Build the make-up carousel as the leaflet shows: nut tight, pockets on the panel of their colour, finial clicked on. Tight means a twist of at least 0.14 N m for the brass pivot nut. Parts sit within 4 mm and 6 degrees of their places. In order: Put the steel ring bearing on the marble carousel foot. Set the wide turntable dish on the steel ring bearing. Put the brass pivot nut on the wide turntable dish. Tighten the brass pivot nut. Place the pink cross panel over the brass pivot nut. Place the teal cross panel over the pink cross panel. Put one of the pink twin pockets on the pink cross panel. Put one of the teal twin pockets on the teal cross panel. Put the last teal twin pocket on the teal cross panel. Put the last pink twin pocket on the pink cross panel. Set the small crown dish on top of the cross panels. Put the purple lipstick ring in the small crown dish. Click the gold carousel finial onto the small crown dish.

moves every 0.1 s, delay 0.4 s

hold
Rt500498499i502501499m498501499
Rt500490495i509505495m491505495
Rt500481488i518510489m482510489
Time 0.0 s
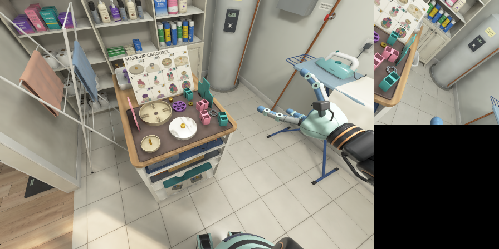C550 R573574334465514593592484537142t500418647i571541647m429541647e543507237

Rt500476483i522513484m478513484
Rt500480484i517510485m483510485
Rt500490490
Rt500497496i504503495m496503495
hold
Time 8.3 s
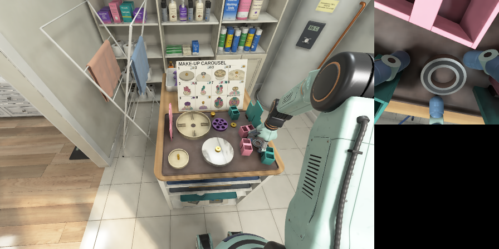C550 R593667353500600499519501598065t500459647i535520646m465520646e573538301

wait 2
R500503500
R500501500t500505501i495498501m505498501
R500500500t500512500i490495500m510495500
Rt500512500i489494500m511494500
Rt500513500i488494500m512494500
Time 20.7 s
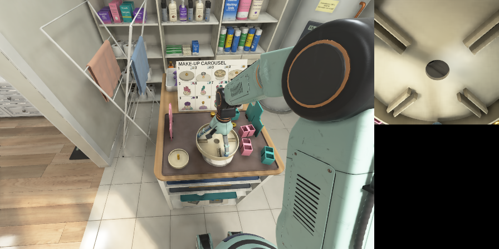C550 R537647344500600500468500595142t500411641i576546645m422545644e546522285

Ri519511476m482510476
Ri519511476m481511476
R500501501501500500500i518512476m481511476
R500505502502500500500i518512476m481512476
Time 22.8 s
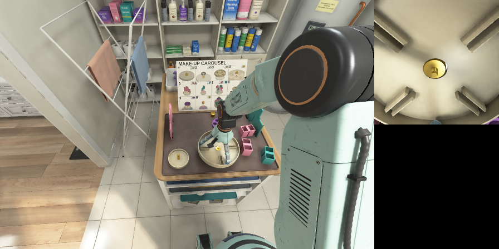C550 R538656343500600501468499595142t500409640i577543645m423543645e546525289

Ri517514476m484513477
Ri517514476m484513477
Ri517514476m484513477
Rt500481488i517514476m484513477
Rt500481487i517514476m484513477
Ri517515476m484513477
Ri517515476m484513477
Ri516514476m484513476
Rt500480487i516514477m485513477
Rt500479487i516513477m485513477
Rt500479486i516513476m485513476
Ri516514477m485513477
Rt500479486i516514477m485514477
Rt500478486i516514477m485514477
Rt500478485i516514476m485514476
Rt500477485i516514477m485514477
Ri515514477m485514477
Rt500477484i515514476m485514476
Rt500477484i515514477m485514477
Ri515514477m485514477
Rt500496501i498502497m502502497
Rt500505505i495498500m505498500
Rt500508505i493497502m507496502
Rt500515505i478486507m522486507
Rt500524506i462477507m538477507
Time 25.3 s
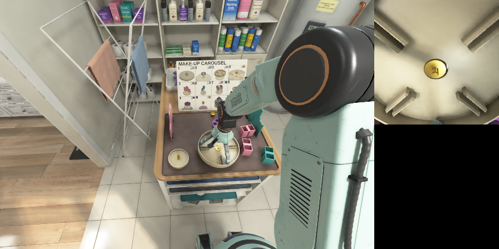C550 R538656343500600501468499595142t500409640i576544645m423544645e546525289

Rt500501501i502500499m498501499
hold
Rt500488497
Rt500497499
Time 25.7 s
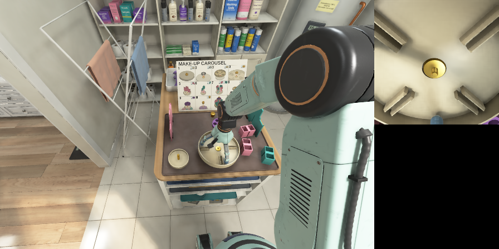C550 R538656343500600501468499595123t500423647i556533651m444533651e546525289

Ri503502499
Rm499500500
hold
hold
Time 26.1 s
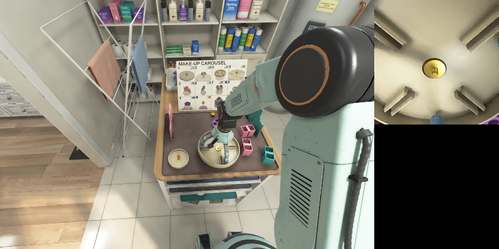C550 R538656343500600501468499595142t500417646i569540647m431540647e546525289

hold
R500497500
R500486500
R502476503502500500500
R508473510507502500500
R513476517512504500500t500506500i496498500m504498500
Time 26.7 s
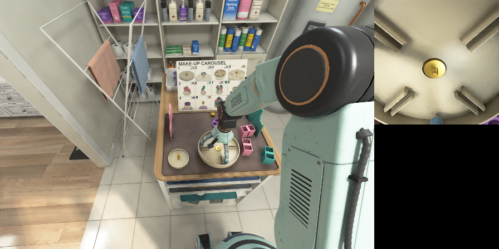C550 R538656343500600501468499595142t500419646i570540647m430540647e546525289

R513484518514505501500
R513491517515506501500t500512500i490494500m510494500
R513495517514508502500t500505501i493496502m507496502
R513496517513510503500t500498500i500500499m500500499
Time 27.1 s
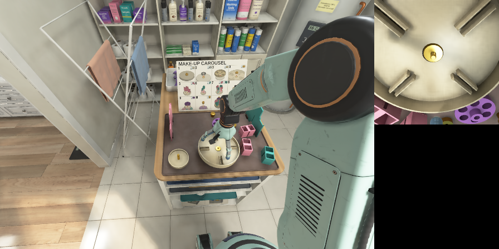C550 R540646346500600509470492595142t500419646i570540647m430540647e548520281

R513497518511512503500t500506499i493496499m507496499
R513498518507513504500t500508499i493496499m508496499
R513499519504514506500t500510500i491495500m509495500
R513500519502515506500t500508500i490494500m510494500
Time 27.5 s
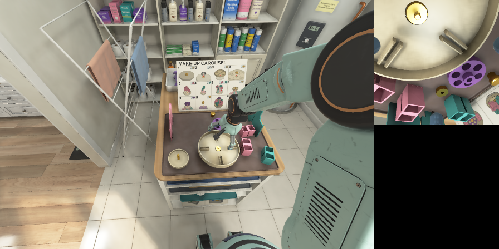C550 R546642355499595530481471594126t500429647i561535648m439535648e550518278

R513500519500515506500t500507500i490494500m510494500
R513501518499515506500t500506500i490494500m510494500
R513502518497514506500t500506500i490494500m510494500
R513502519495513505500t500507500i490494500m510494500
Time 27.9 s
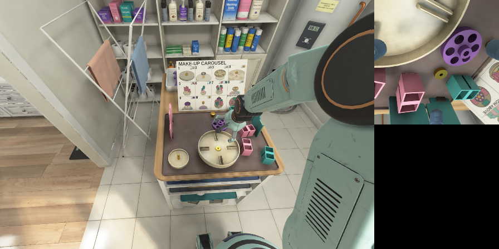C550 R551642363500592538503462592110t500436647i554531647m446531647e552520281

R513503520491512504500t500508500i490494500m510494500
R513505520487511503500t500509500i490494500m511494500
R512506520485508502500t500510500i489494500m511494500
R512508520484507501500t500512500i495497500m505497500
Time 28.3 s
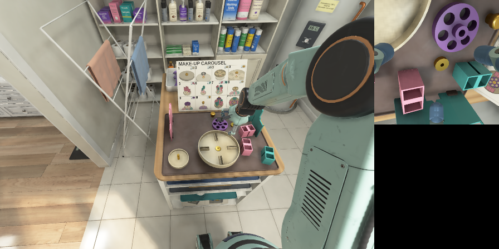C550 R557642371500594535527466590086t500444647i542524647m458524647e554524288

R514513521485505500500t500512500i495497500m505497500
R513518520487504500500t500512500i497498500
R508521512492502500500t500505498i491495497m509495497
R503519505497501500500t500501500i498499500m501499500
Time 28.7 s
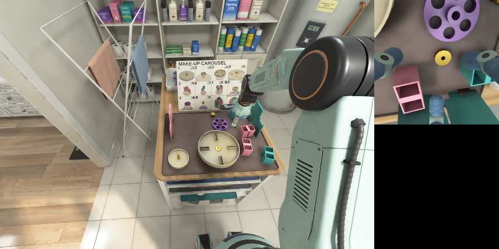C550 R562645380500599515541486590060t500455647i531518647m470517647e557535301

R500510501500500500500t500505499i493496498m507496498
R500503499t500499501i503502501m497502501
Rt500503499i497498499m503498499
R500500500t500500501i504502501m496502501
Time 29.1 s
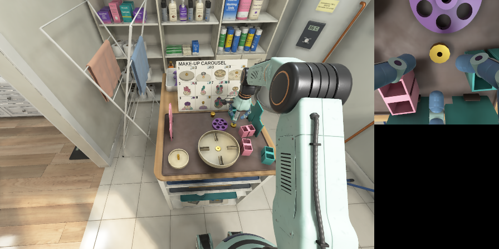C550 R567652386500600499546501589044t500467646i525514646m476514646e559548311

hold
Rm497502501
R499500501
hold
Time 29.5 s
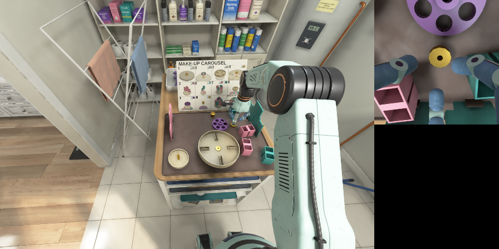C550 R567654386500600499546501589040t500469646i523513646m477513646e559548311

hold
R502508501
R503517502
R503523502
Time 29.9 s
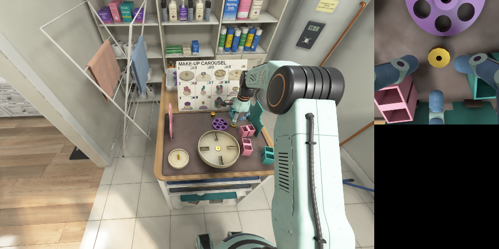C550 R567654386500600499546501589045t500469647i526515646m474515647e559549311

R501523501
R500520500
R500514500
R500507500
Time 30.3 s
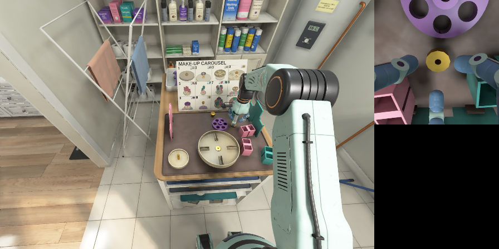C550 R568660387500600499546501589045t500469647i526515646m474515647e560552314

R500502500
hold
Rt500513500i490494500m510494500
hold
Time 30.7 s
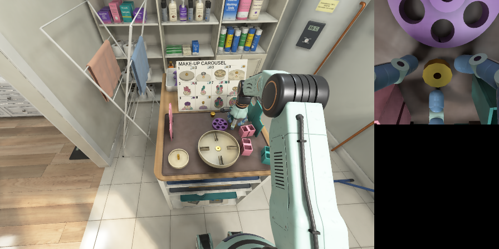C550 R568667387500600499546501589045t500469647i526515646m474515647e560556316

Rt500513500i490494500m511494500
Rt500501499i498499499m502499499
Rt500504497i494496496m505497497
hold
Ri495497497m504498497
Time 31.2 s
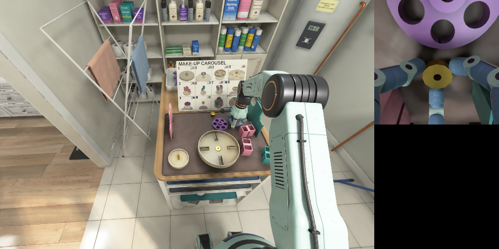C550 R568667387500600499546501589029t500478648i521512648m481511647e560556316

hold
hold
Ri495497498
hold
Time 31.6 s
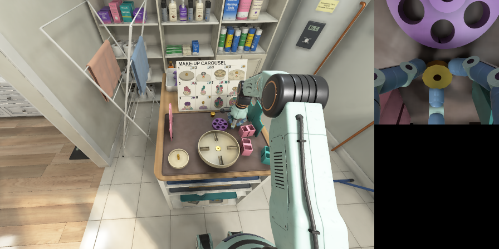C550 R568667387500600499546501589029t500478647i520512646m481511646e560556316

R499494500
R498483500
R491473497506496500500
R480468493515489499500
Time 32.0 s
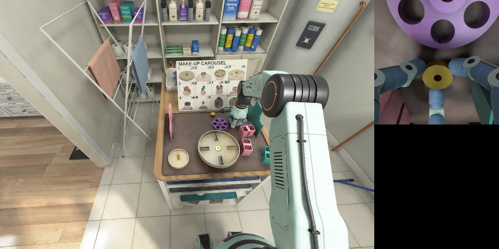C550 R568667387500600499546501589029t500478646i520512646m481511646e560556316

R473469489520482497500i494496497
R471475485521475495500t500505498i494495497m505497498
R474484483517470492500i493495497m506496498
R478488483512468489500
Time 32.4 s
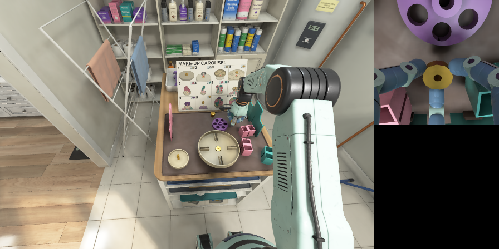C550 R563657386500600510539491592029t500478646i520512646m481511646e557544308

R481491484507467488500
R482493483503466486500t500506497m505497498
R485494483501467486500
R485494483500466486500
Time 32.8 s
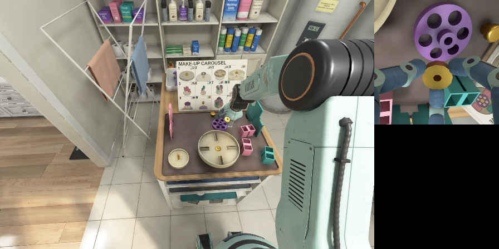C550 R552648380501593536495464593028t500478646i520511646m481511646e552529295

R487496481499466485500
R487497480498466485500
R488498479496466486500
R489499477492467488500
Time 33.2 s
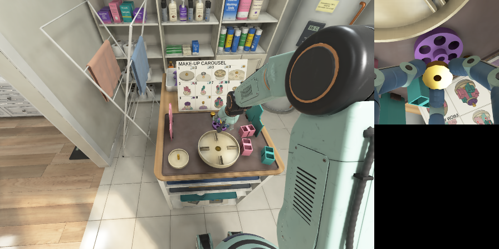C550 R545645372500592540442468575028t500478646i520511646m481511646e549524288

R491500473486468489500
R492502469481470492500
R494507467479474495500
R499512465479481498500
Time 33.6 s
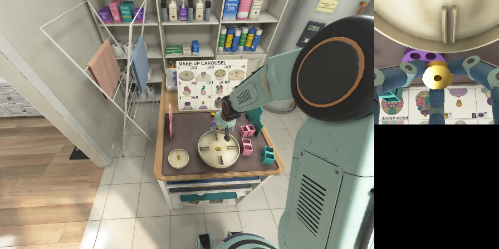C550 R540644364500593536410485541028t500478646i520511646m482511646e548521284

R502517472484489499500
R502519484491496500500
R502516493496499500500
R501507498
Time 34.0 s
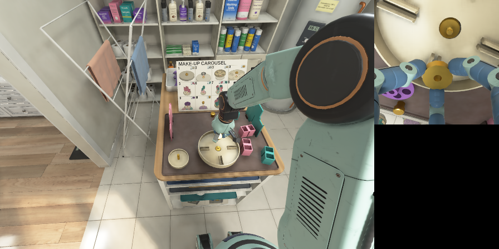C550 R538647347500600506400500499028t500478646i520511646m481511646e547521284

hold
hold
hold
R501501500501500500500m505495498
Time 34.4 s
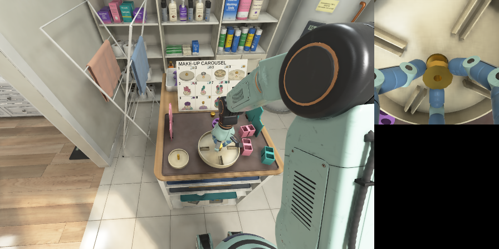C550 R539653342501600498400500495028t500478646i520511646m481511646e546524288

R501503499501500501500
R501506499
R500507500
R500506500
R500505500
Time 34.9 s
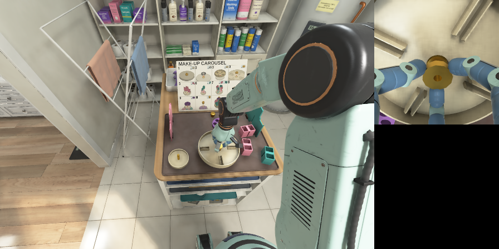C550 R539654342500600499400500495028t500478646i520511646m481511646e547524288

Rt500505499i492496497m505498498
hold
hold
R499497501
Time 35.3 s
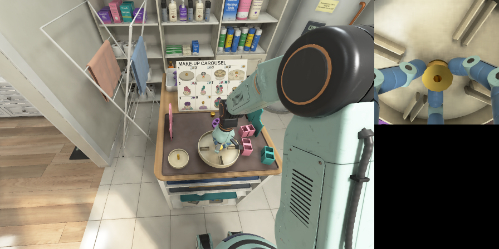C550 R539656342500600499400500495028t500478646i521511646m481509646e547525289

R499491501t500506498i493495497m505498498
R500493500501500500500
hold
R500499500i493494497
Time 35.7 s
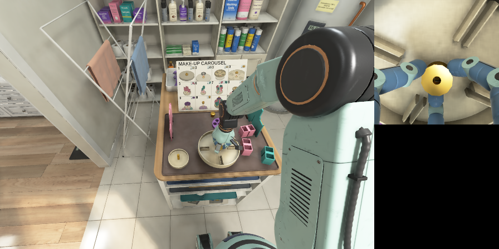C550 R539656342500600498400500495025t500479646i519511646m483509645e547525289

hold
R500500500499500499500
R500500500496500497500
R499500501493500495500
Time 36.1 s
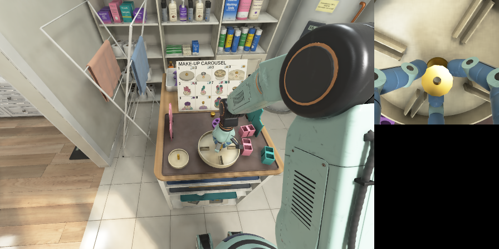C550 R539654342500600499400500495025t500480646i519511646m483509645e547524288

R499500501491500494500m504499499
R499500500490500494500
R499500500490499494500
R499500501491499494500
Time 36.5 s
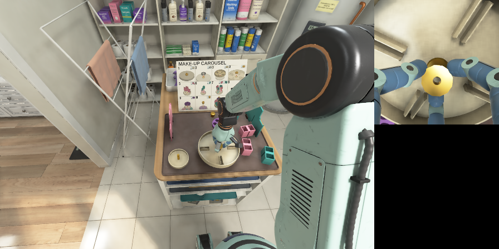C550 R539654342504600494400504495025t500480646i519511646m483509645e545526290

R499500501491500494500
R499500501491500494500
R499500501491499494500
R499500501490499493500
